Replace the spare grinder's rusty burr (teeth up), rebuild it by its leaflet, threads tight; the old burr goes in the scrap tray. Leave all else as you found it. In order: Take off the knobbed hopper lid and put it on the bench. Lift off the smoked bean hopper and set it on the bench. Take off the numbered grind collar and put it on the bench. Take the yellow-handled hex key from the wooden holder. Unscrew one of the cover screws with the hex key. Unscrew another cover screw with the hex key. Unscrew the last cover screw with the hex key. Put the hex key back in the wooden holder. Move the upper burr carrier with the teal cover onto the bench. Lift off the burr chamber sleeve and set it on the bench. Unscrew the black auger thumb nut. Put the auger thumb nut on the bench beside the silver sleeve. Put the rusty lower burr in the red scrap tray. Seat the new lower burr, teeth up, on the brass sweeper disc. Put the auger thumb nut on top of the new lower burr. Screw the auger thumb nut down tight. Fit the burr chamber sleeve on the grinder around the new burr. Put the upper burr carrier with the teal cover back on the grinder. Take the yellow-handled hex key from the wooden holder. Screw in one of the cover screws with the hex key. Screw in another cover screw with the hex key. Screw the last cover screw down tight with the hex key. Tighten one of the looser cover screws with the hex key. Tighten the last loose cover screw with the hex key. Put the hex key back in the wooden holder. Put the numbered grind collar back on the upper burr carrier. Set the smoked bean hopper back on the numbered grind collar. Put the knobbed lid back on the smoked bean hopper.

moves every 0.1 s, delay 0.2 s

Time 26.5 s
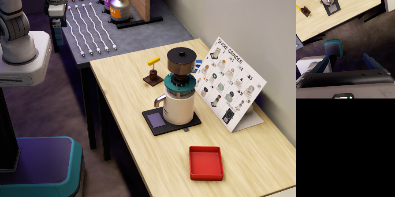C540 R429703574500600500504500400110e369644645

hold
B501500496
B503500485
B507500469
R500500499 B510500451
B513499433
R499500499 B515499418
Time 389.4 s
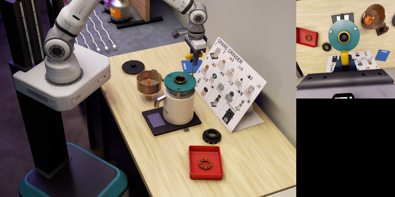C540 R552766620500600500473500596016e472660620

hold
R500498500
R500495500500497500500
R500495500500478500500
R499498500500457499500
R500500500500447500500
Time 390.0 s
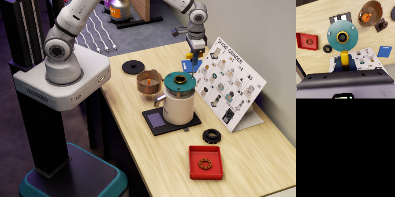C540 R552765620500600500476500597016e471660620

R500500500500446500500
R500499500500445500500
R500499500500445500500
R500499500500445500500
R500500500500445500500
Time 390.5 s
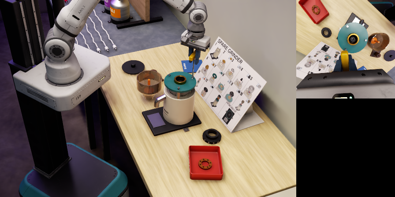C540 R552764620500600500409500541016e471660620

R500500500499445500500
R500500500499445500500
R500500501500445500500
R500500500500445500500
R499500500500445500500
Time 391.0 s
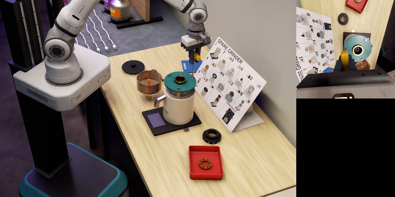C540 R552764620500600500417500444016e471660620

R499500500500445500500
R500500500500445500500
R500499500499445500500
R500499500499445500500
R500500501500445500500
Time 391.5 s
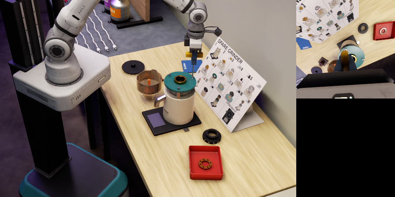C540 R552764620500600501504501400016e471660620

R500500500500445500500
R500500500500445500500
R499499500500445500500
R499500500500445499500
R500500500500444499500
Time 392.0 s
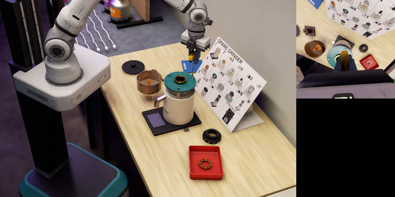C540 R552764620500600500592500460016e471660620

R500499500499444500500
R500499500499445500500
R500501500500449500500
R500504500500468500500
R500506500500492500500
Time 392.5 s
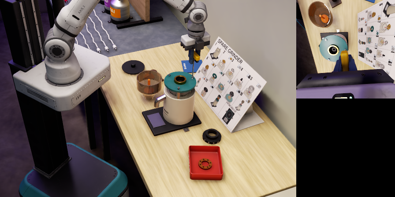C540 R552764620500600500587500549016e471660620

R500505500500520500500
R500503500501543500500
R500503500501554500500
R500502501500556500500
R500502501500556500500
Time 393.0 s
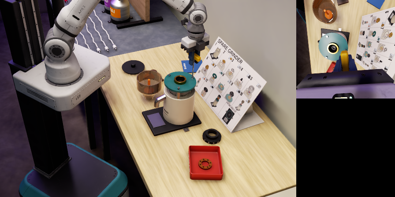C540 R552766620500600500593500538016e471660620

R500502500501556500500
R500502500501556500500
R500502500501556500500
R500502501500556500500
R500502500501556500500
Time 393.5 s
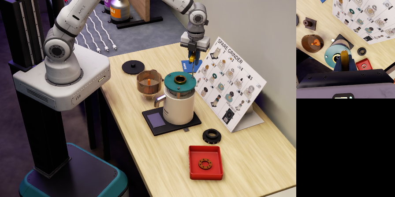C540 R552766620500600500586500450016e471660620

R500502500501556500500
R500502500501556500500
R500502500500556500500
R500502500501556500500
R501502500501556500500
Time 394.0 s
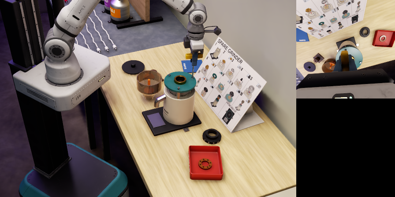C540 R551766620500600500492500400016e471660620

R501502500501557500500
R500502500500557500500
R500502500500556500500
R500502500500556500500
R500502500501556500500
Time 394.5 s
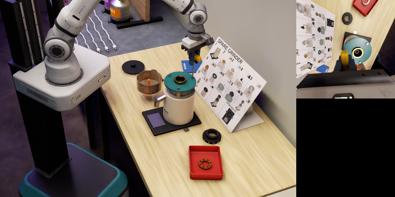C540 R552766620500600500411500455016e471660620

R500502500500556500500
R500502500500556500500
R500502500500556500500
R500502500501556500500
R500502500501556500500
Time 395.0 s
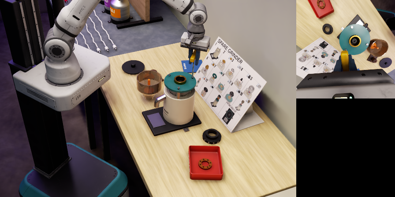C540 R552766620500600500415500552016e472660620

R500502500500553500500
R500502500500534500500
R500502500500513500500
hold
hold
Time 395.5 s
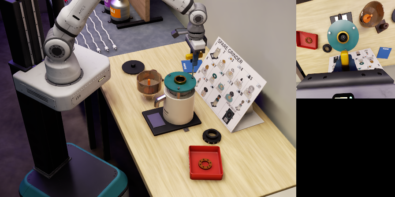C540 R552766620500600500477500597016e472660620

R500498500
R500495500500497500500
R500495500500478500500
R499497500500457500500
R500499500500447500500
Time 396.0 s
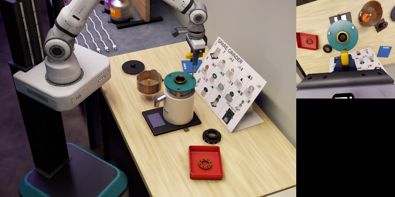C540 R552765620500600500466500594016e471660620

R500500500500445500500
R500500500500445499500
R500500500500445499500
R500500500499445500500
R500500500499445500500
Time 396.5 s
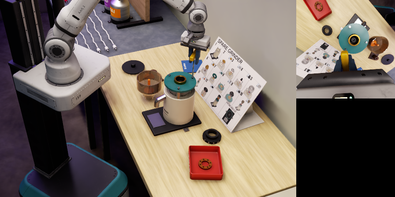C540 R552765620500600501402500522016e471660620

R500500500500445500500
R500499500500445500500
R500499500499445500500
R500500501499445500500
R499500501500445500500
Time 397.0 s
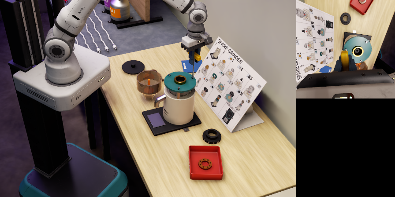C540 R552764620500600500423500436016e471660620

R499500500500444500500
R500500499500444500500
R500500500499445500500
R500500500499445500500
R500499501500445500500
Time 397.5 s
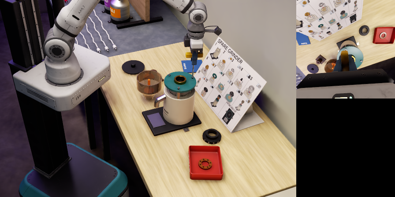C540 R552765620500600500525500403016e471660620

R500499500500445500500
R500500500500445500500
R499500500499445500500
R500500500499445499500
R500499500500445499500
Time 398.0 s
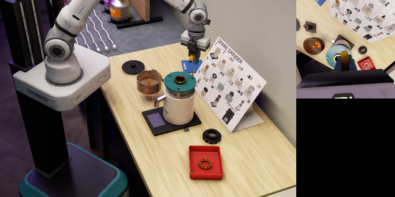C540 R552765620500600500595500470016e471660620

R500499500500445500500
R499500500500445500500
R499501500500448500500
R500503500500467500500
R500506500500492500500
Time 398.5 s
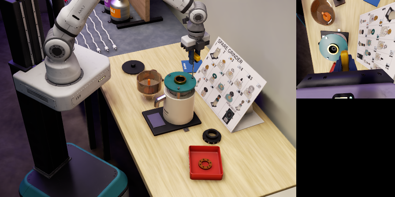C540 R551765620500600501577500564016e471660620

R500506500500521500500
R500503500500543500500
R500503500500553500500
R500503500500556500500
R500503500500556500500
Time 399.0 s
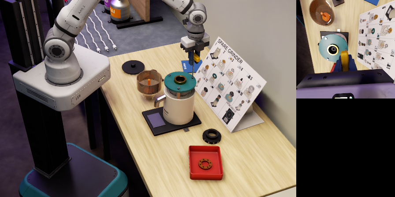C540 R551766620500600500596500529016e471660620

R500503500501556500500
R500503500501556501500
R500503500501557501500
R500503500500557500500
R500503500500556500500
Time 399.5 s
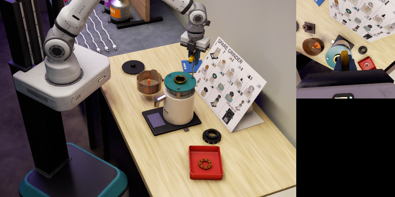C540 R552766620500600500581500441016e471660620

R500503500501556500500
R500503500501556500500
R500503500501556500500
R500503500501556500500
R500503500501557500500
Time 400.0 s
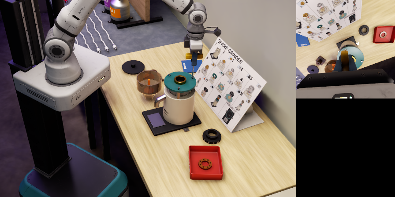C540 R552766620501600500482500402016e471660620

R500503500501557500500
R500503501501556500500
R500503500501556500500
R500503500501556500500
R500503500501556500500
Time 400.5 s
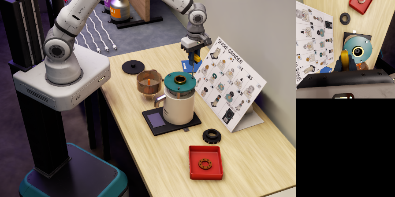C540 R551766620501600500411500455016e471660620

R500503501501556500500
R500503501501556500500
R500503501501557500500
R500503500501557500500
R501503500501556500500
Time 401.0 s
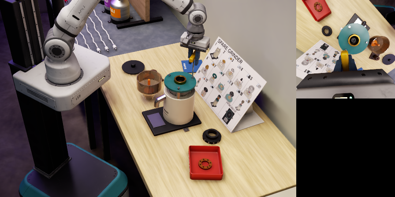C540 R551766620500600500415500552016e471660620

R501503500501552500500
R500503501500534500500
hold
R500502500500503500500
hold
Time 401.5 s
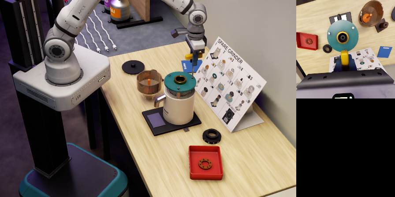C540 R551766620500600500478500598016e471660620

hold
R500499500
R500496500500497500500
R500496500500478500500
R500497500500457500500
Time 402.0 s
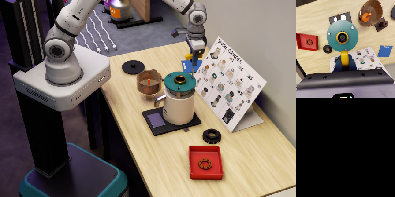C540 R551765620500600500477500597016e471660620

R500499500500447500500
R500500500500445500500
R500500500500445500500
R500500500499445500500
R500500500499445500500
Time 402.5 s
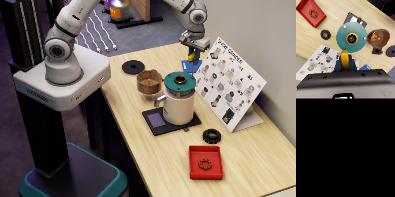C540 R551765620500600501414500550016e471660620

R500500500500445500500
R500499500500445500500
R500500500500445500500
R500500501500445500500
R500500501500445500500
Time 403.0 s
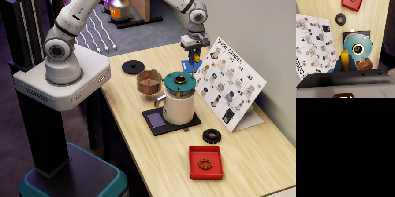C540 R552765620500600500417500444016e471660620

R500499500500445500500
R500499500500445500500
R500500500499445500500
R499500500499444500500
R499500500500444500500
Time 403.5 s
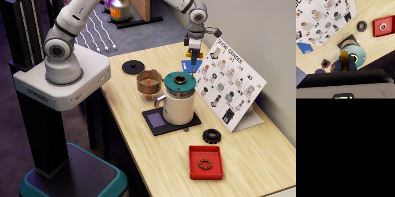C540 R552765620500600501494501400016e471660620

R500500500500445500500
R500500500500445500500
R500500500500445500500
R499499500500445499500
R499499500500445499500
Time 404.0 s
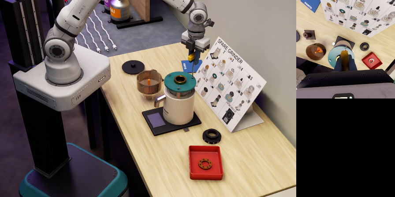C540 R552765620500600500582501443016e471660620

R500499500499445500500
R500500500499445500500
R500500500500445500500
R500500500500448500500
R500504500500467500500
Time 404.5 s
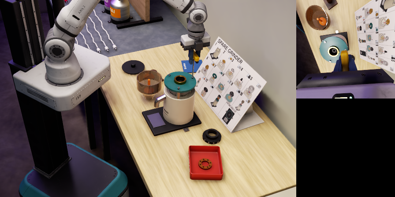C540 R551765620500600500592500540016e471660620

R500507500500492500500
R500505500500521500500
R500503500500543500500
R500503500500554500500
R500503500500556500500
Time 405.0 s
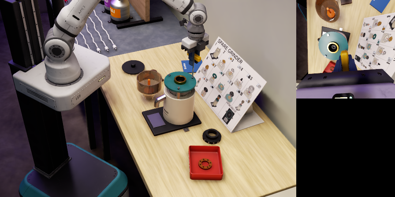C540 R552766620500600500588500547016e472660620

R500503500500556500500
R500503500501556500500
R500503500501556500500
R500503500501556500500
R500503500500557501500
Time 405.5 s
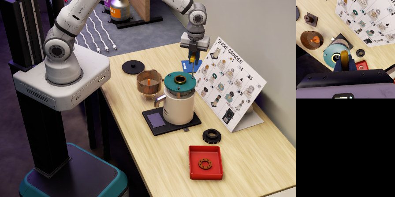C540 R552766620501600500591500459016e471660620

R500503500501557501500
R500503500501556500500
R500503500501556500500
R500503501500556500500
R500503500500556501500
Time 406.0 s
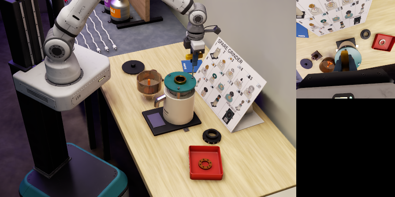C540 R552766620501600500502500400016e471660620

R500503500501556500500
R500503500501557500500
R500503500501557500500
R500503500501556500500
R500503500501556500500
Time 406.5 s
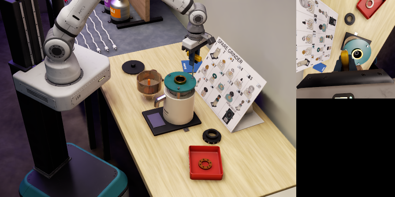C540 R552766620500600500416500446016e472660620

R500503500500556500500
R500503501500556500500
R500503500501557500500
R500503500501557500500
R500503500501556500500
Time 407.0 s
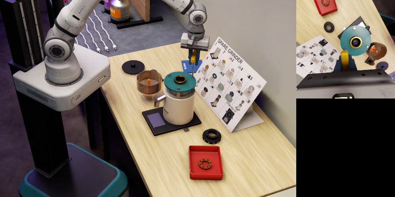C540 R551766620500600500410500543016e472660620

R500503501500556500500
R500503501500553500500
R500502500500534500500
hold
hold
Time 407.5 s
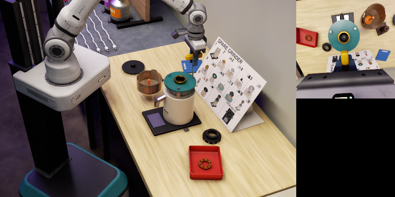C540 R551766620500600500477500597016e471660620

R500502500500501500500
hold
R500498500
R500493500500499500500
R499488499500489500500
R497488497500475500500
R496492495500461500500
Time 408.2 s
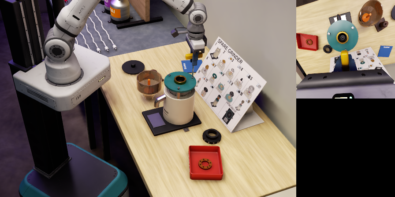C540 R551765620500600500478500598016e471660620

R495497494500451500500
R495500494500446500500
R494500493500444500500
R494500493499444500500
R494500494499444500500
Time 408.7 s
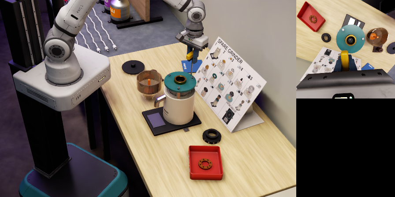C540 R549762617500600500418500558016e468658619

R495499494500444500500
R495499494500445500500
R494500493500445500500
R494500493499444500500
R494500493499444500500
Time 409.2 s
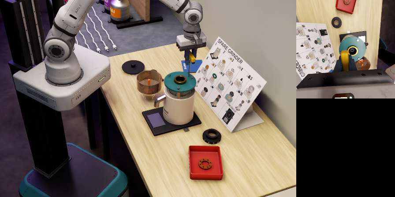C540 R547762614500600500409500460016e466657618

R494500494499444500500
R495500494500444500500
R495499494500445500500
R495499493499445500500
R494500493499444500500
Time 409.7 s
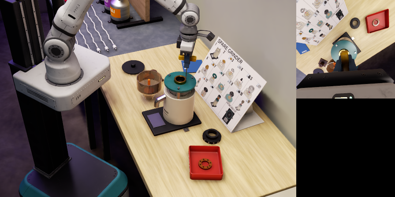C540 R543762610500600500488500401016e464656616

R494500494499444501500
R494500494500444500500
R495500494500444500500
R494499494500445500500
R494499493499445500500
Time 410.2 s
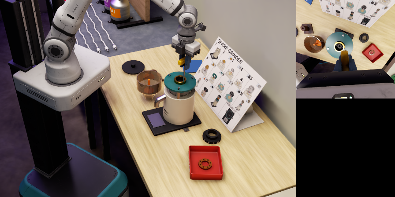C540 R541762607500600500579500438016e462655615

R494500493499444500500
R495500494500444500500
R495500494500444500500
R495500494500445500500
R494500494500448500500
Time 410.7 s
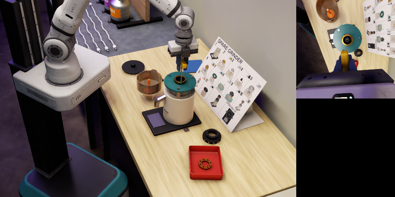C540 R538762603500600500593500536016e460654614

R496503495500462500500
R498505497500477500500
R499504499500490500500
R500502500500497500500
hold
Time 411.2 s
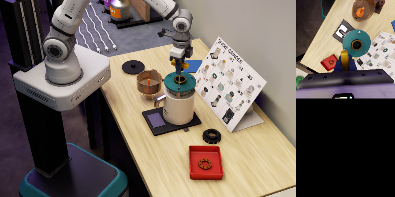C540 R536763600500600500541500591016e459653613

hold
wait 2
R500500500
R500503500
R500506500
R500505500
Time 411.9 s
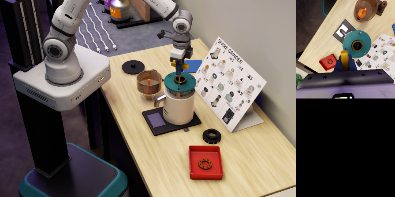C540 R536764600500600500539500592016e460654613

hold
hold
R500504500500523500500
R500504501500546500500
R500503501500555500500
R500502501500556500500
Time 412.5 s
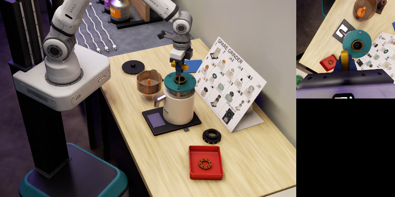C540 R536765600500600500550500587016e460654613

R500502500501557500500
R501502500501557500500
R501502500501557500500
R501502500500556500500
R501502500500556500500
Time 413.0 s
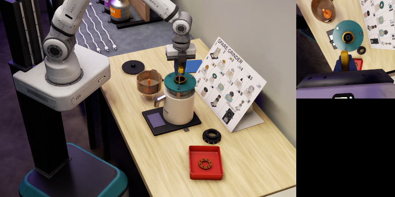C540 R536765600500600500600500502016e460654613

R501502500500557500500
R501502500501557500500
R501502500501557500500
R500502500500557500500
R500502500500557500500
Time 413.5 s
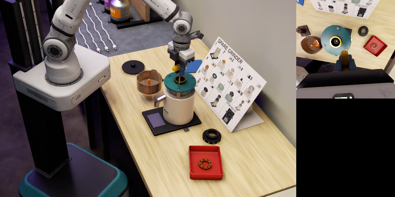C540 R536765600500600500552500415016e461654613

R500502500500556499500
R500502499501556499500
R500502499501557500500
R501502500500557500500
R500502500500557500500
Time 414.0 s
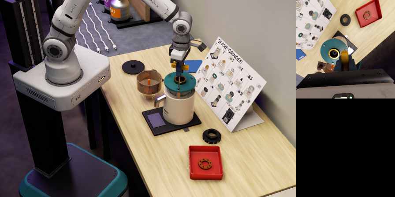C540 R536765600500600500453500412016e460654613

R500502500500557500500
R500502499501557500500
R500502500500556500500
R500502500500556500500
R500502500500557500500
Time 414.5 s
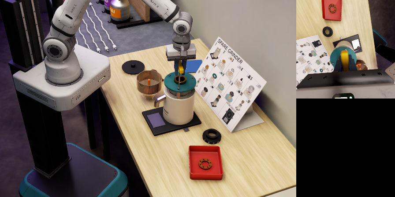C540 R536765600500600500400500497016e461654613

R500502500500557500500
R499502500500557500500
R499502500500557500500
R500502500500553500500
R500502500500533500500
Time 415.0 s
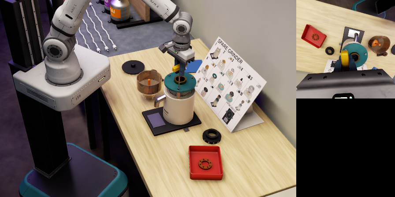C540 R536765600500600500456500590016e460654613

R500502500500512500500
hold
hold
R500498500
R500495500500497500500
R500494500500478500500
